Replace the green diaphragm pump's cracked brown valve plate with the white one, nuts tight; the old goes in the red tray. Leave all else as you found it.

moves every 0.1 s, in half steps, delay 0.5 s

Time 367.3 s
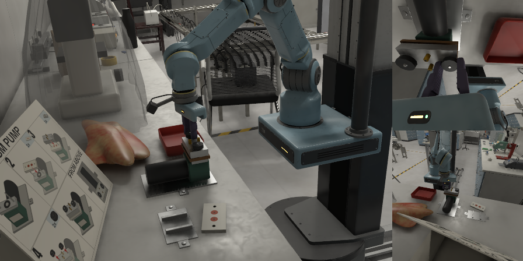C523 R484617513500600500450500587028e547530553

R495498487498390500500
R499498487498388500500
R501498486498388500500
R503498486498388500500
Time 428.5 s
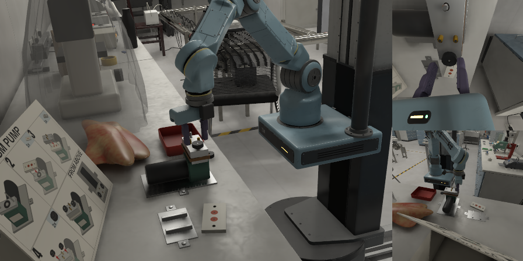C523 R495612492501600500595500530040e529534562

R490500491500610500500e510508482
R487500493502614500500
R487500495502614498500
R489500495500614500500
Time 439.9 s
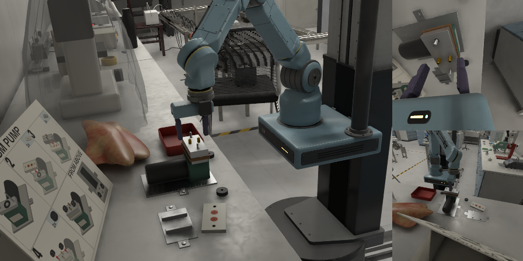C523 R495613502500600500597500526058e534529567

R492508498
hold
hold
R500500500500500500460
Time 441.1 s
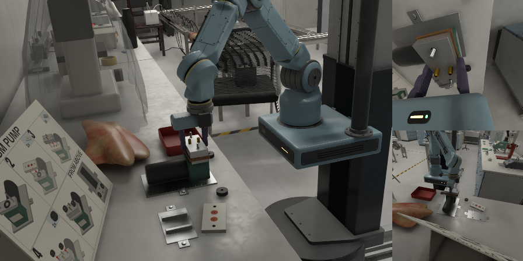C523 R494621502500600500597500526048e532532564

R500466500
R500464500
R500466500
R500472500
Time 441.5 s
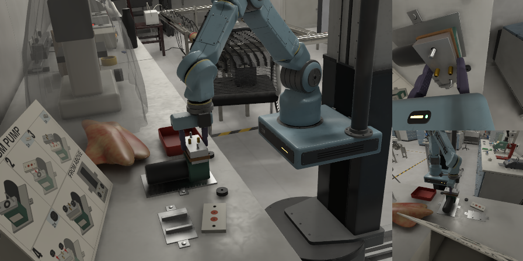C523 R494620502500600500597500526047e532532565

R500482500
hold
hold
hold
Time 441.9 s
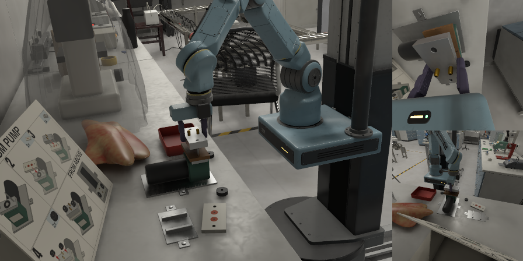C523 R494613502500600500597500526047e534529566

R498488510
R497478524
R492482554
R488494581
R483498601
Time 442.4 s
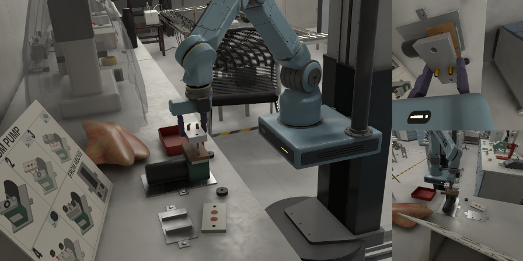C523 R494611502500600500597500526047e534529567

R485498603
R485500603
R483504603
R483510603
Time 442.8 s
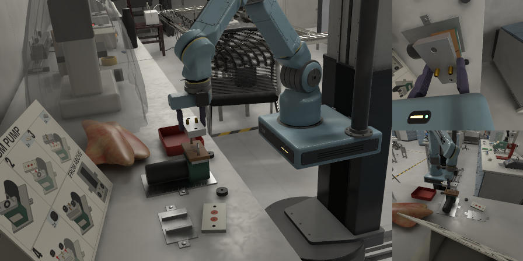C523 R493608510500600500597500526047e536524574

R483518601
R484528597
R484534597
R484536599
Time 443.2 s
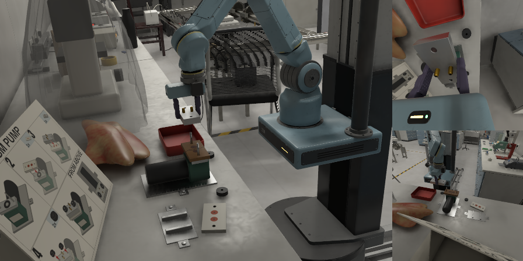C523 R489609535500600500597500526047e540518587

R484538597
R485540595500498500500
R485542595
R485542595
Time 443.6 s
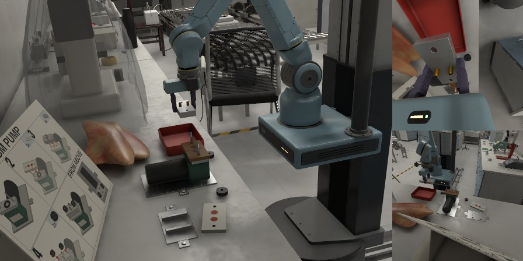C523 R486614554500600500597500526047e540516595

R485542591
R487550583
R489554567
R495552538
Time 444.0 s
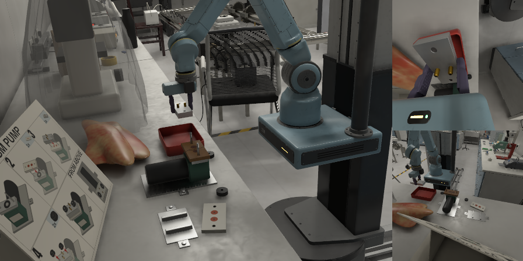C523 R482622576500600500596500527047e537517603

R499544512
R500532500
R500520500
R500508500
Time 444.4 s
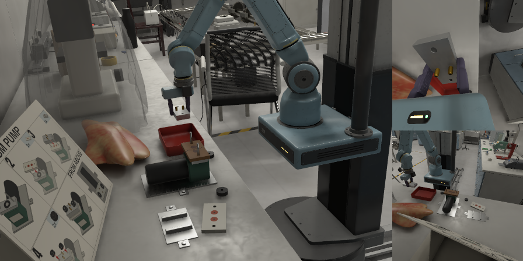C523 R479635596501600500596499527047e530521610

hold
hold
R500504500500500500512
hold
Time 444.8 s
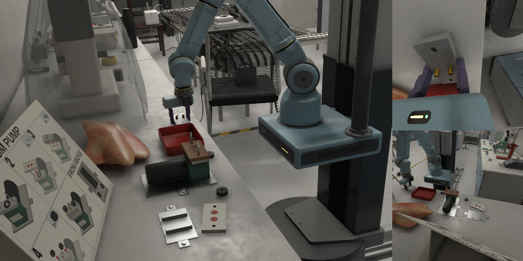C523 R479642598501600500596500527047e525524611

R500504498
hold
R502498500
R506494501
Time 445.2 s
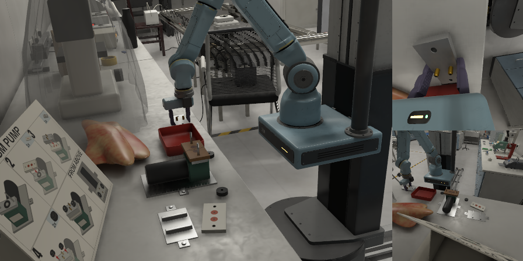C523 R479642598500600500596500527048e525524611

R506482501
R502468498
R502454484
R506442463
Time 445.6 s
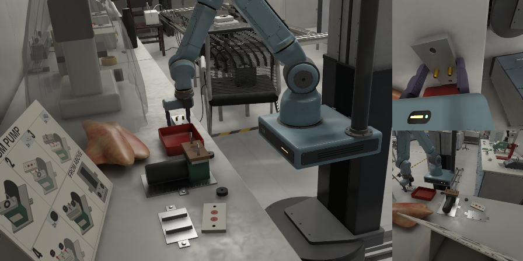C523 R479643598500600500596500527060e525524611

R512444437
R515456417
R515468407500500500503
R516470401
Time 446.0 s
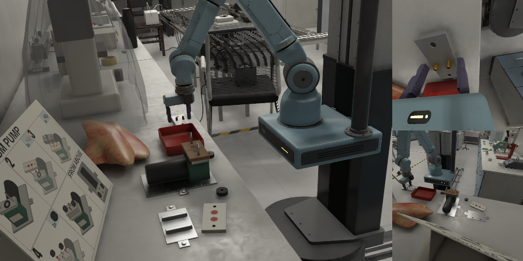C523 R480636596500600500596500527060e530521610

R517470399
R516470401
R516472403
R516474403
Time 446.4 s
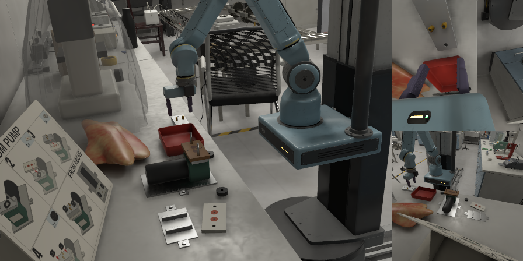C523 R483626580500600500596500527062e537517604

R518476402500500498503
R518480402
R516484401500500500500
R516488401
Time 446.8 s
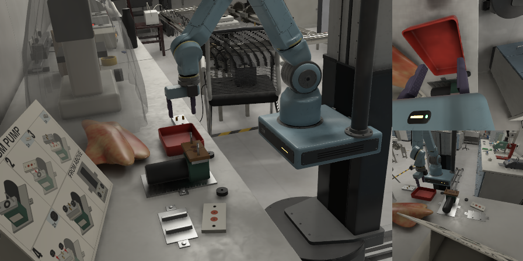C523 R487619558500600500596500527063e539517595

R517494399
R517498397
R516500401
R515500407
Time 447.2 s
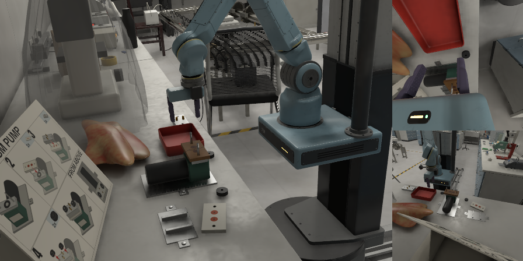C523 R490615536500600500596500527066e538519586

R513504423
R510512449
R503514476
hold
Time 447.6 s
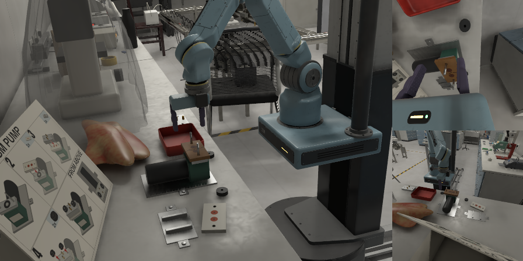C523 R494614515500600500596500527066e535525574

hold
hold
hold
R500516500
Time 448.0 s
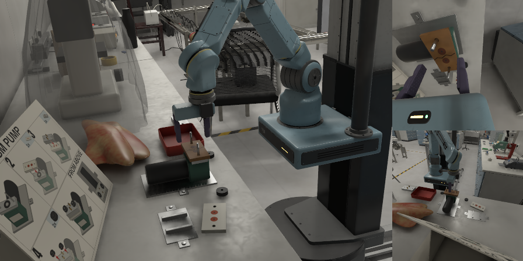C523 R496616503500600500596500527066e534529566

R500532500
R500536500
R500532500
R496520499
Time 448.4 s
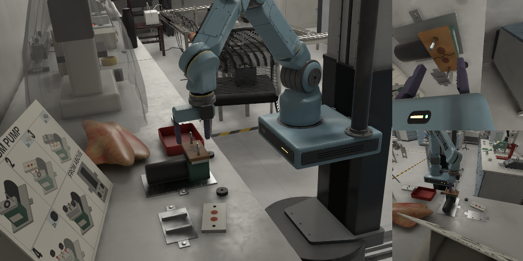C523 R496616503500600500596500527066e534529566

R492508498
hold
hold
R500500500500500500460
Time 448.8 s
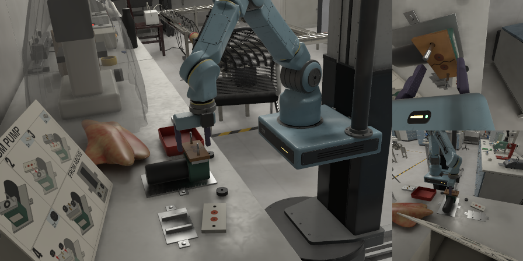C523 R496623502500600500596500527066e532532564

R500500500500500500460
R500500500500500500460
R500500500500500500460
R500500500500500500490
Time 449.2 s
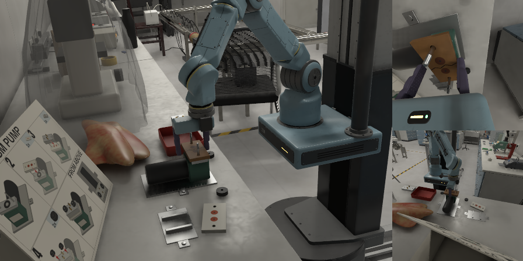C523 R495624502500600500596500527066e531532564

R500500500500500500490
R500500500500500500490
hold
hold
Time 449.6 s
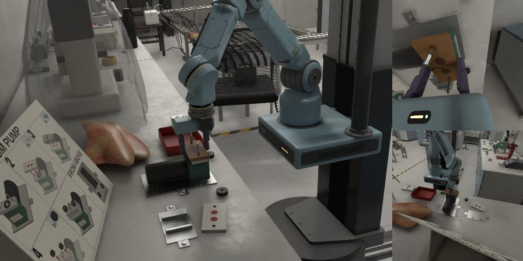C523 R495624502500600500596500527054e531532564

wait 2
R500484500
R500468500
R500460500
R500460500
R500462500
R500464502
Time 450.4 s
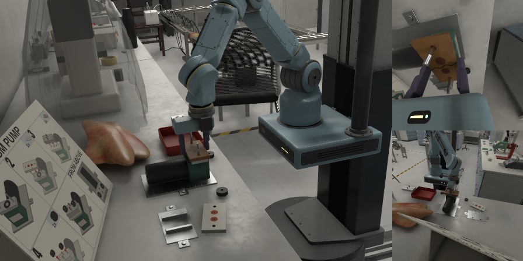C523 R495624502500600500596499527053e531532564

R498466508
R495468521
R487482550
R478496579
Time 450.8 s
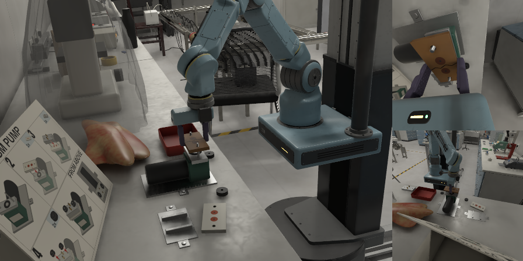C523 R495615502500600500596500527053e534529566

R474502597
R475508599
R475522599
R474536595
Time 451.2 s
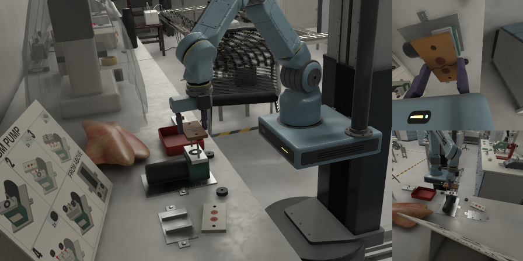C523 R494609508500600500596500527053e535526571

R475546591
R476554587
R477554581
R479552575
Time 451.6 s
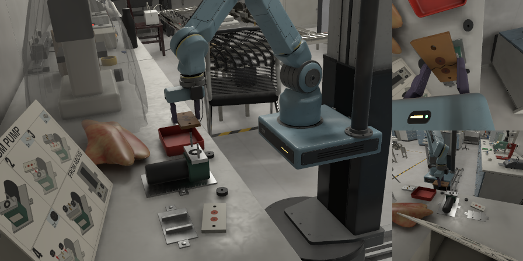C523 R489610527500600500596500527053e536521583

R485542556
R492530533500498500500
R497516514
hold
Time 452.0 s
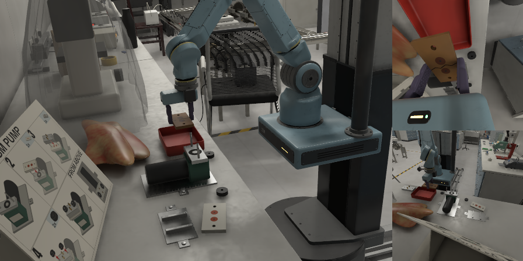C523 R483621546501600500596499527053e533521590

hold
R500498500
R500502500
R502518500500502500500
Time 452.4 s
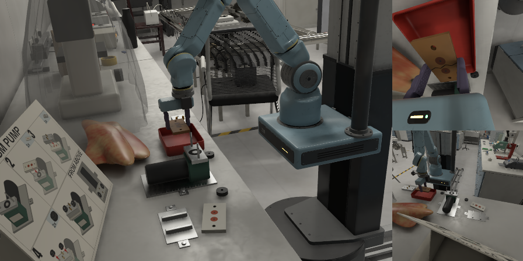C523 R481629557501600500596499528053e529523593

R504538499
R502548498500502500500
R502548500
R500536500
R500522500
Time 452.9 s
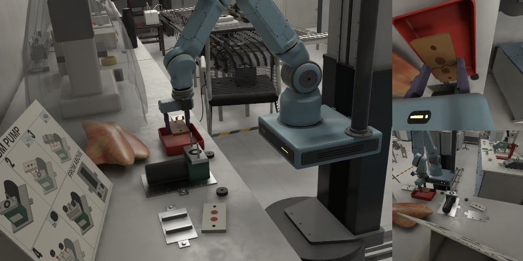C523 R481631557501600500596499527053e528523592

R500510500
hold
hold
R500502500500500500512
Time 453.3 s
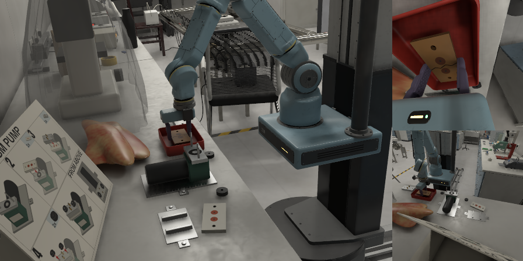C523 R481640557501600500597499526053e523528590

hold
hold
hold
R502498500
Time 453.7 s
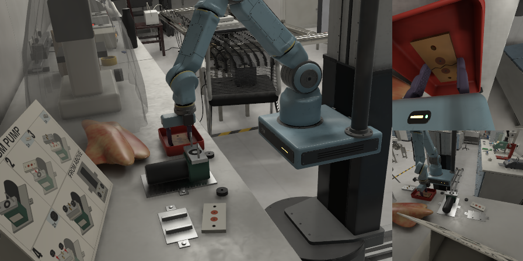C523 R481642556500600500597500526053e523528589

R506494501
R506482499
R505468497
R505452479500502500500
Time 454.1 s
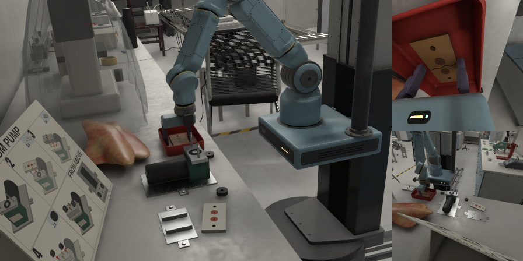C523 R481642556500600500597500526065e523528589

R511442451500504500500
R516438428500506500500
R519442416500506500500
R520450410500506500500
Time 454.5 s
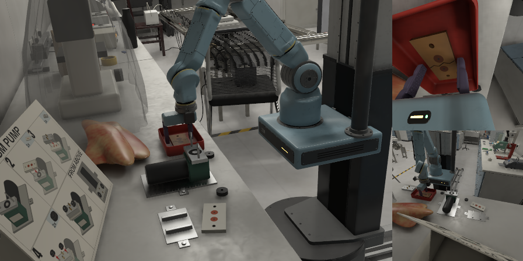C523 R482637556500600500597500526065e525526590

R524460405500508498500
R524472403500508498500
R524484397500508500500
R524492397500510500500
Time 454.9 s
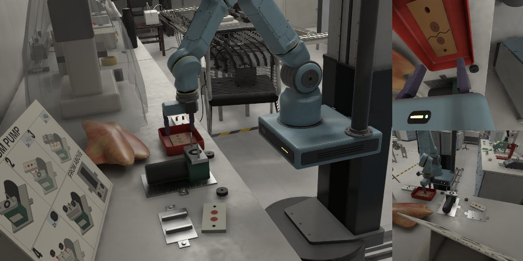C523 R485625542500600500598500522065e532523586

R524498395500510500500
R524500395500508500500
R524500395500508500500
R524502397500508502500
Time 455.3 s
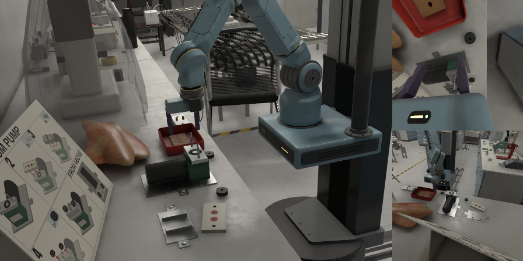C523 R491618518501600500599499515065e534525576

R525502397500508502500
R526506395500508500500
R524516397500510500500
R523526401498510500500
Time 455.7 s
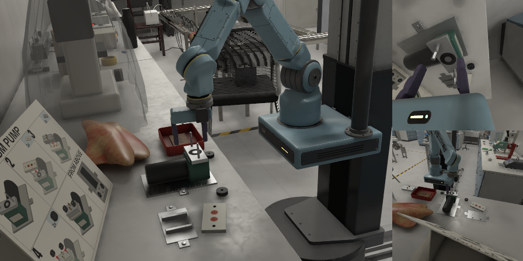C523 R496618498501600500600499509065e534532561

R522534402498508500500
R521544406500506500500
R520550414500506500500
R516548432498506500500
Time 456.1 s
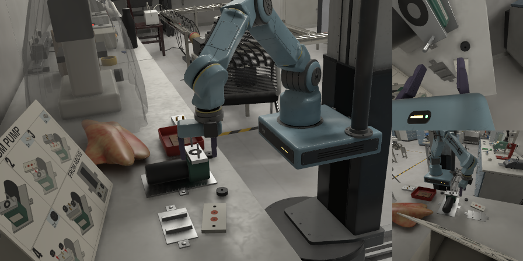C523 R501620476500600501600500502065e535544545

R510540457
R502526480500502502500
hold
hold
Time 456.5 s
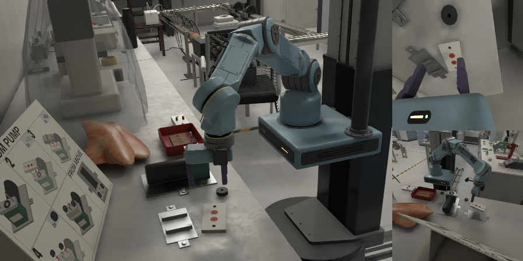C523 R506629455501600501600500497065e537563529

hold
hold
R498516500
R496532499500502500500
